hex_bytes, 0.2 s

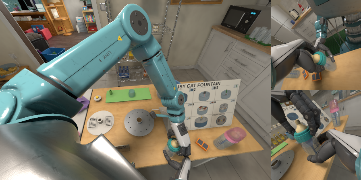R 179 584 157, -35 44 83, 92 0 39, 50, tips 16 13 124, 21 77 125, 5 78 125. L 177 506 158, -1 100 0, -45 0 89, 51, tips 16 -14 124, 24 -79 125, 7 -80 125. Base. Head 40 45. Camera 639, 0 71 71, 100 0 0

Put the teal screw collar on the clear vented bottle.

800800800800800800A228008008008008008008008008008017FE8017F77FD9499FB800800800800800800800800800800800800800800
